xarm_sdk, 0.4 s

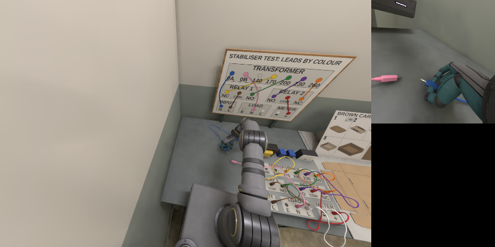R 464 22 15, -36 -11 -93, -30 95 0, 2, tips 15 27 90, 16 48 91, 5 37 54. Base. Camera 15 179 764, 62 17 -77, 26 -97 0
arm.set_servo_cartesian([464.5, 21.8, 15.5, -180.0, -22.2, -162.6])
arm.set_gripper_position(25)
arm.move_thumb(14.9, 27.2, 90.0)
arm.move_index(16.1, 47.5, 91.1)
arm.move_middle(5.2, 36.7, 54.1)
base.move(0.0, 0.0, 0.0)

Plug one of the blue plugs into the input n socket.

arm.set_servo_cartesian([460.6, 49.4, 124.8, -180.0, -26.8, -174.0])
arm.set_gripper_position(0)
arm.move_thumb(15.9, 35.2, 87.0)
arm.move_index(17.1, 40.5, 88.1)
arm.move_middle(5.2, 37.7, 53.1)
base.move(0.1, 0.0, 0.0)
